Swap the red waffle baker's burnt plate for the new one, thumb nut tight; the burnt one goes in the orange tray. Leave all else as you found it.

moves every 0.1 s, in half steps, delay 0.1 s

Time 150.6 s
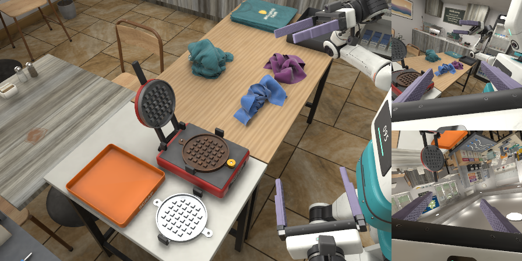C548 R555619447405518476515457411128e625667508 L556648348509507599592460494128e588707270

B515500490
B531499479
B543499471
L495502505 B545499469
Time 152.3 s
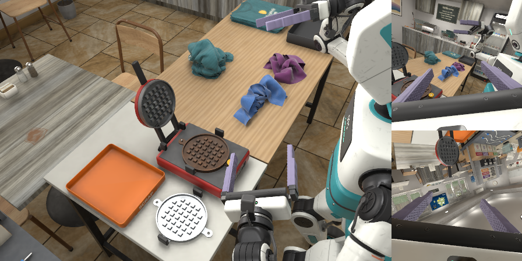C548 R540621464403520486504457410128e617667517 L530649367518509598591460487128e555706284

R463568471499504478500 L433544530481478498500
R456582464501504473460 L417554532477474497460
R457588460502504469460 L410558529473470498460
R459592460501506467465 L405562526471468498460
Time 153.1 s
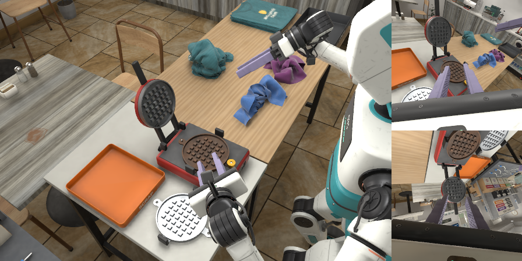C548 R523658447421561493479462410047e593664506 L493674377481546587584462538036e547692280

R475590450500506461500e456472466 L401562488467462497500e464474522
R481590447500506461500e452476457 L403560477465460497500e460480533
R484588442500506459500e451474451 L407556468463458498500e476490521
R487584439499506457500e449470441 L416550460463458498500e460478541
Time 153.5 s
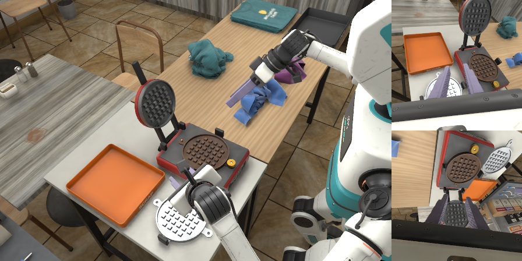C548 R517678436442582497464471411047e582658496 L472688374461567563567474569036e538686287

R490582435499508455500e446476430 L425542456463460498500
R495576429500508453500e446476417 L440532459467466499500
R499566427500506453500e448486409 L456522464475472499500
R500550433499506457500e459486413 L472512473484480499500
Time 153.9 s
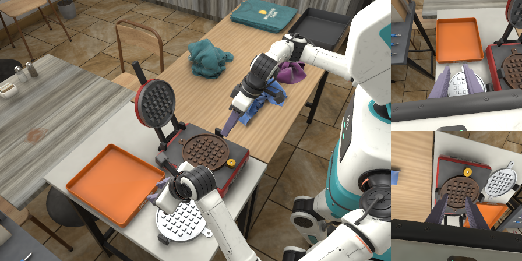C548 R515696421475597500450488414047e570653477 L457696365449580532545494589036e531683295

R501540447499506465500e469490423 L485508485489488498500
R500524463499504478500e482494444 L492504493494494499500
R501512477499502488500e491500467
R502504489
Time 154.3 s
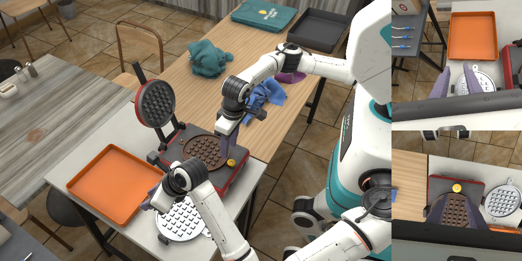C548 R516704410499600501446500416047e565652464 L453698362447582522538500593036e530682298

hold
R498500500498500500500
R498500500
R500500500500500500500
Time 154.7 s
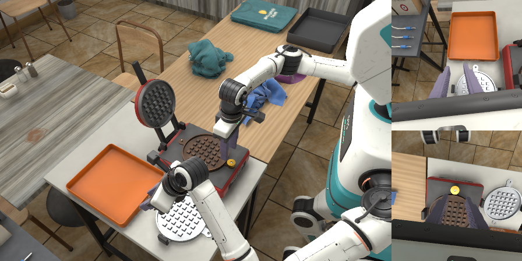C548 R516704409500600500446500416047e565652464 L454698362447582522538500593036e530682298

R500502500500506500500
R504508501500536500500
R509520502500568500500
R511532502500582500500
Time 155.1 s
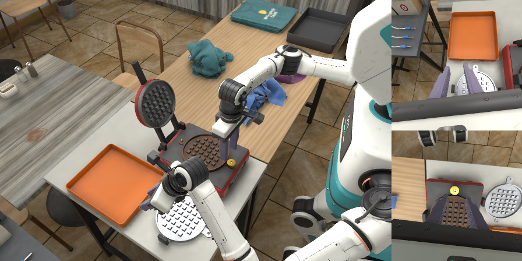C548 R516706409500600500430500428047e565653465 L454698362447582522538500593036e530682298

R511542502500584500500
R509546502500584500500
R506544501500584500500
R504534499500584500500
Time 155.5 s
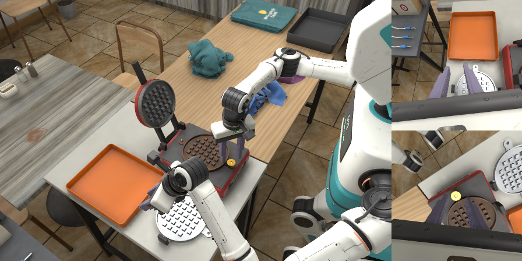C548 R518715410500600500401500485047e566658467 L454698362447582522538500593036e530682298

R500524500500578500460
R500512500500548500460
R500504500500516500460
hold
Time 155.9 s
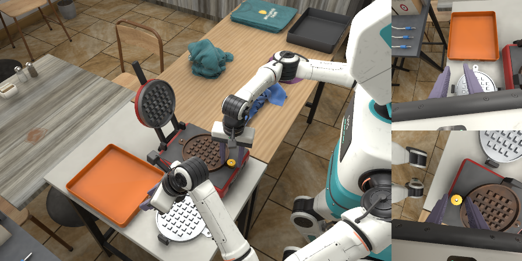C548 R519719410500600500405500530047e566660467 L454698362447582522538500593036e530682298

R500500500500500500500
R500498500500500500472
hold
hold
hold
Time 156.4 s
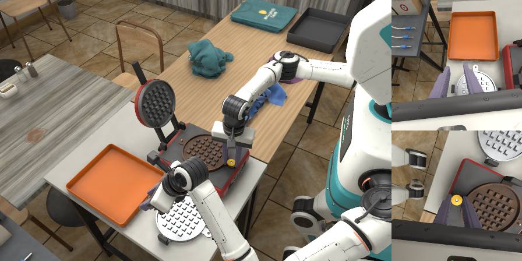C548 R519720410500600500405500531028e566660467 L454698362447582522538500593036e530682298

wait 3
R500496500500456500500
R500496500500412500500
R500496500500398500500
R500496500500396500500
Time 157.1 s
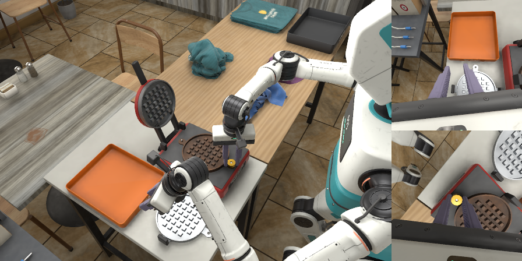C548 R519719410500600500402500478028e566660468 L454698362447582522538500593036e530682298

R500496500500396500500
R500496500500396500500
R500496500500396500500
R500496500500396500500
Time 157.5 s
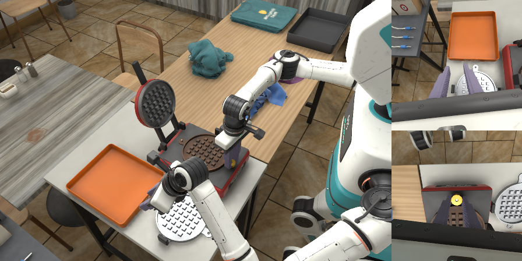C548 R519719410500600500448500414028e566659468 L454698362447582522538500593036e530682298

R500496500502396498500
R500496500502396498500
R500496500500396500500
R500496500500396500500
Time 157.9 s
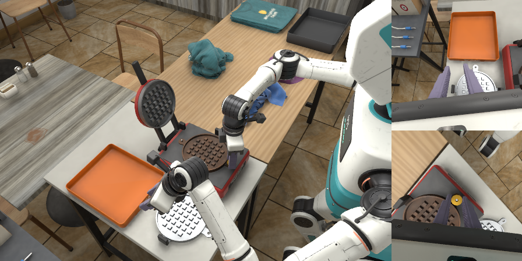C548 R519719410500600500526500403028e566659468 L453698362447582522538500593036e530682298

R500496500500396500500
R500496500500396500500
R500496500500396500500
R500496500500396500500
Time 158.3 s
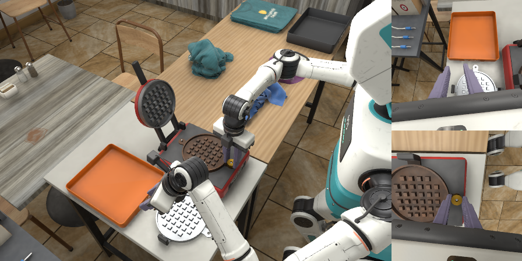C548 R519719410500600500587500452028e566658468 L453698362447582522538500593036e530682298

R500496500500396500500
R500496500500396498500
R500496500500396498500
R500496500500398500500
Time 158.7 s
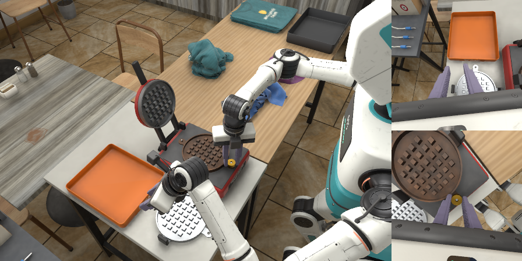C548 R519719410500600500596500529028e566658468 L454698362447582522538500593036e530682298

R500496500502398500500
R500496500502396500500
R500496500500396498500
R500496500502396498500
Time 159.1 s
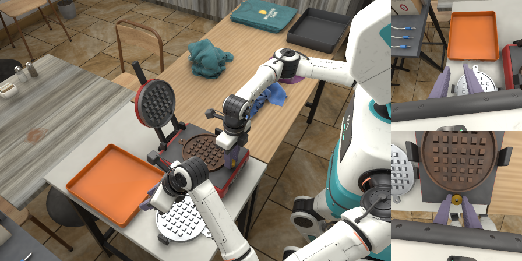C548 R519719410500600500546500589028e566658468 L454698362447582522538500593036e530682298

R500496500502396500500
R500496500500402500510
R500496500500438500500
R500496500500478500500
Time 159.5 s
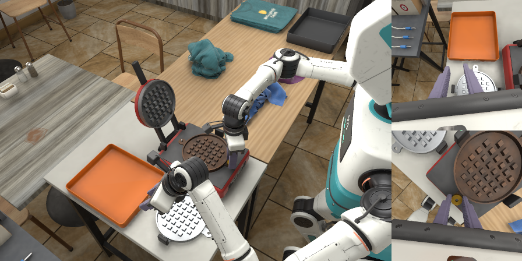C548 R519719410500600500481500598028e566658468 L454698362447582522538500593036e530682298

hold
hold
R502500500502500500500
hold
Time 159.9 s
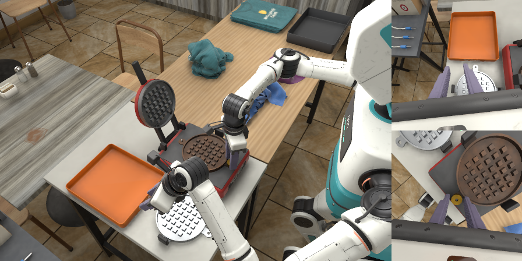C548 R519719410500600500479500598038e566657468 L454698362447582522538500593036e530682298

R500502500500500500500
hold
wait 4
R500502502
hold
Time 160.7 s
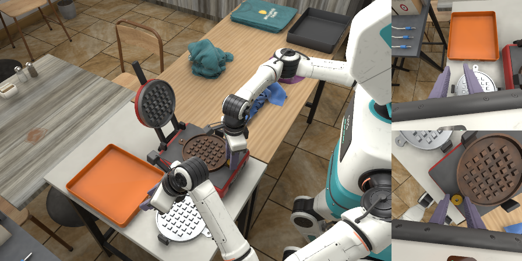C548 R519719410500600500479500598038e566658468 L454698362447582522538500593036e530682298

hold
hold
R500500500500544500500
R500500500500588500500
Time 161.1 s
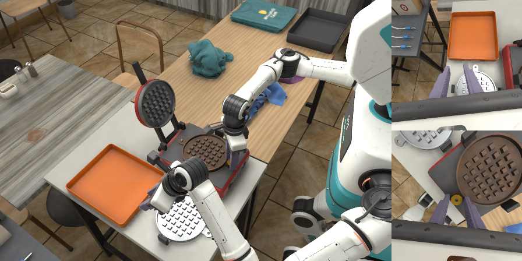C548 R519719410500600500493500600038e566658468 L454698362447582522538500593036e530682298

R500500500500602500500
R500500500500604500500
R500500500500604502500e498508498
R500500500500604502500
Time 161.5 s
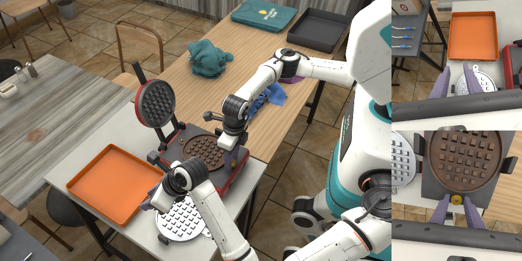C548 R519719410500600500566500575038e566658468 L454698362447582522538500593036e530681298

R500502498500604500500
R500502498498604500500
R500500500498602502500 L500500500
R500498502500602502500
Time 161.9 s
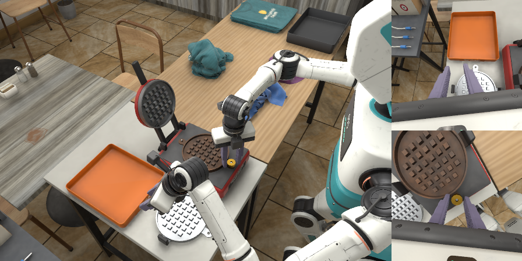C548 R519719410500600500600500504038e566659468 L454698362447582522538500593036e530681297

R500500500500604500500
R500500498500604500500
R500500500500604500500
R500500500500604502500
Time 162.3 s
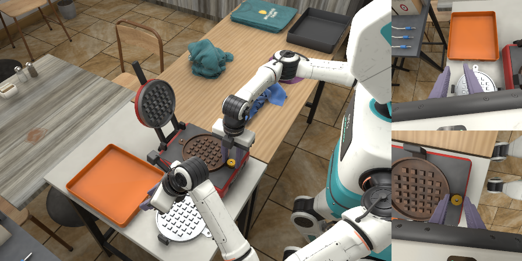C548 R519719410500600500572500431038e566659467 L454698362447582522538500593036e530681297

R500500500500602502500
R500500500500602500500
R500500500500604500500
R500500500500604502500
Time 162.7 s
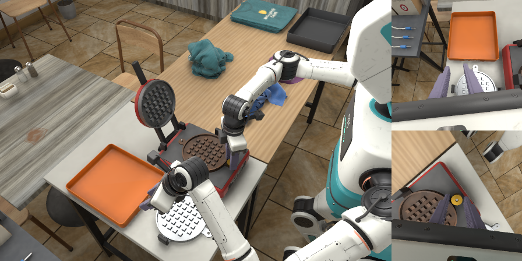C548 R519719410500600500491500400038e566659467 L454698362447582522538500593036e530681298

R500500500500604502500
R500500500500604500500
R500500500500602500500
R500502500500602500500
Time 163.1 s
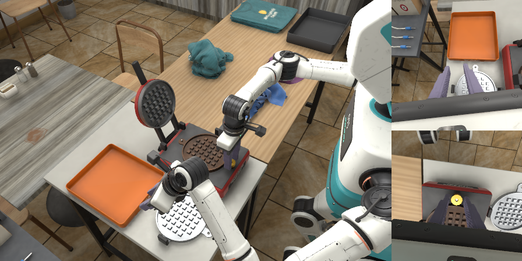C548 R519719410500600500429500430038e566660467 L454698362447582522538500593036e530681298

R500502500500604500500
R500500502500604502500
R500500500500604502500
R500500500500596500462
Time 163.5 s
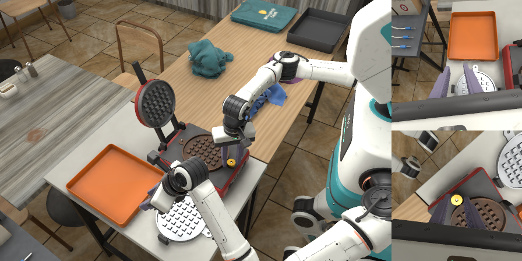C548 R519719410500600500400500502038e566660468 L454698362447582522538500593036e530681298

R500500500500562500500
R502500500500526500500
R502500500500508500500
R500500500500494500500
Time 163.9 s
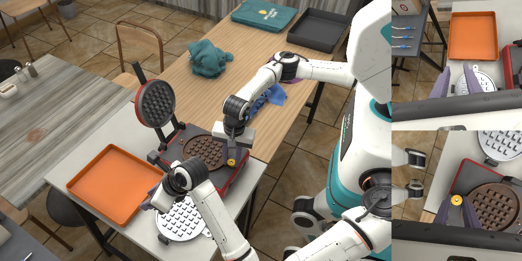C548 R519719410500600500405500532028e566660467 L454698362447582522538500593036e530681297

R500500500500456498500
R500500500500416498500
R500500500500398500500
R500500500500396500500
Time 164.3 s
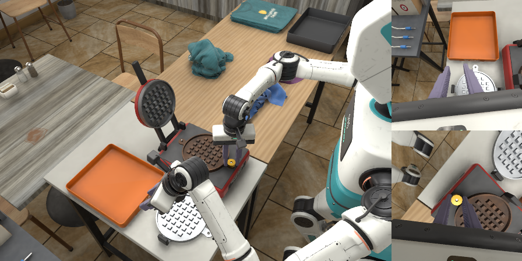C548 R519719410500600500402500478028e566660468 L454698362447582522538500593036e530681298

R500500500500396498500
R500500500500396498500
R500500500500396500500
R500500500502396500500
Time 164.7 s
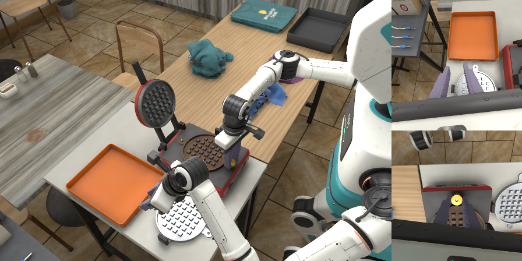C548 R519719410500600500448500415028e566659468 L454698362447582522538500593036e530681298

R500500500502396500500
R500500500502396500500
R500500500502396498500
R500500500502396498500
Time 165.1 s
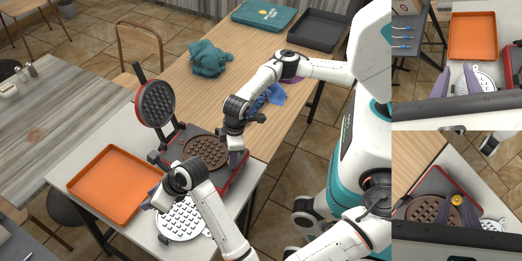C548 R519719410500600500525500403028e566659468 L454698362447582522538500593036e530681298

R500500500500396500500
R500500500500396500500
R500500500500398500500
R500500500500398500500e500508502
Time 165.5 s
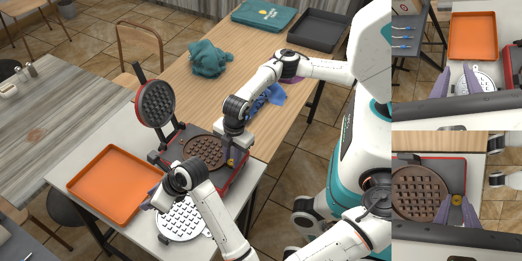C548 R519719410500600500587500451028e566658468 L454698362447582522538500593036e530681298

R500500500500396500500
R500500500500396498500
R500500500500396498500
R500500500502396500500
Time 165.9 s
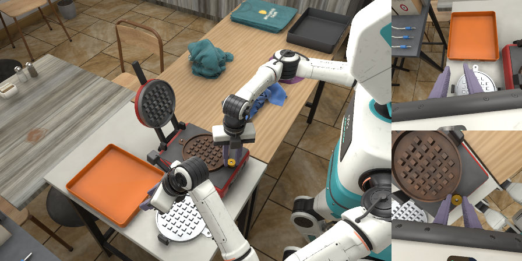C548 R519719410500600500596500528028e566659468 L454697362447582522538500593036e530682298

R500500500502396500500
R500500500502396498500
R500500500502396498500
R500500500502396498500
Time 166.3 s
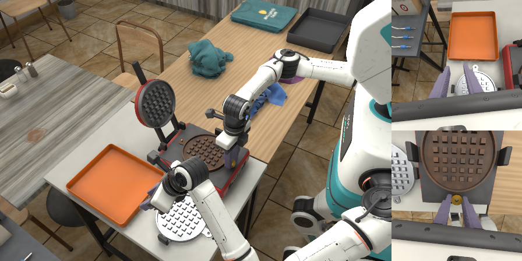C548 R519719410500600500546500589028e566658468 L454698362447582522538500593036e530682298

R500500500502396498500
R500500500502404500510
R500500500500438500500
R500500500500476500500
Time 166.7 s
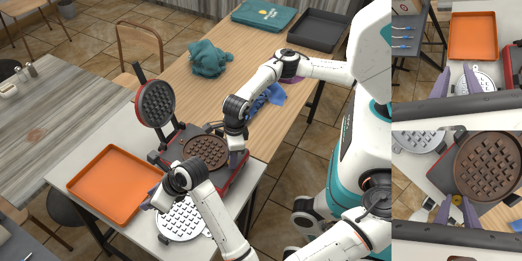C548 R519719410500600500482500598038e566658468 L454698362447582522538500593036e530682298

hold
hold
hold
hold
R500500500500544500500
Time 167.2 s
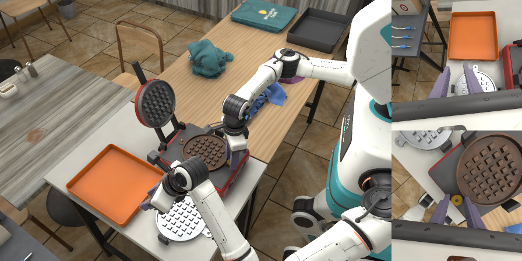C548 R519719410500600500480500598038e566658468 L454698362447582522538500593036e530682298

R500500500500588500500
R500500500500600500500
R500500500500602500500
R500500500500602500500
